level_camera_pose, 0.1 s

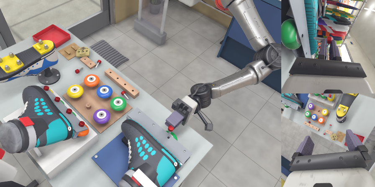R -255 472 943, -6 72 -69, -98 7 16, 94. L 147 714 427, -70 0 -71, 0 -100 0, 11. Camera 865, 4 79 61, 100 -6 0
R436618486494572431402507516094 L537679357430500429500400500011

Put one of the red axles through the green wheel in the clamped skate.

L537682357430500429500400500000
